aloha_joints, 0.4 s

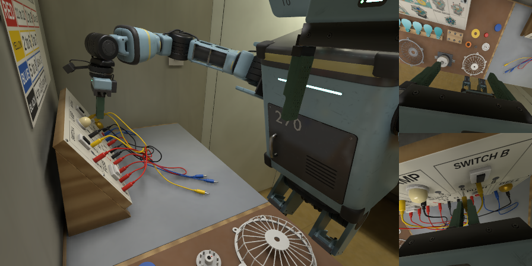R joints 128 53 -111 80 99 -80 25, 576 -399 195, 13 0 -99, 0 -100 0, 10. L joints 148 47 -98 109 122 -101 63, 398 220 369, 0 0 -100, 0 -100 0, 110. Torso joints 463. Base. Camera 621 319 441, -47 -79 -41, -87 48 7
[2.590, 0.818, -1.711, 1.895, 2.129, -1.763, 1.101, 1.00, 2.240, 0.925, -1.931, 1.401, 1.722, -1.394, 0.437, 0.09, 0.463, 0.000, 0.000, 0.000]

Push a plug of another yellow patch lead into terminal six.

[2.589, 0.817, -1.711, 1.895, 2.128, -1.763, 1.101, 1.00, 2.228, 0.915, -1.924, 1.378, 1.722, -1.379, 0.422, 0.00, 0.463, 0.000, 0.000, 0.000]
